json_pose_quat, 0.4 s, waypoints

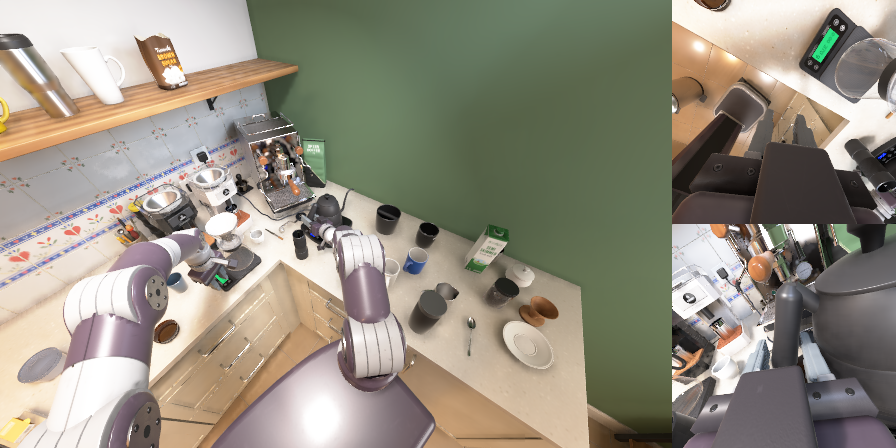R 660 -437 113, 99 0 -13, -4 -96 -28, 46. L 544 0 178, 7 -1 -100, 56 -83 4, 30. Base. Head -40 46. Camera 6 -54 849, 53 -45 -72, -64 -77 0
{"right": {"position": [0.660, -0.437, 0.113], "rotation": [0.094, -0.744, 0.109, -0.653], "gripper": 0.046}, "left": {"position": [0.544, 0.000, 0.178], "rotation": [0.014, 0.956, 0.291, 0.031], "gripper": 0.030}, "base": [0.000, 0.000, 0.000], "head": [-0.699, 0.804]}

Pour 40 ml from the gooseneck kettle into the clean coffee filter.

{"right": {"position": [0.665, -0.438, 0.113], "rotation": [0.093, -0.744, 0.110, -0.652]}}
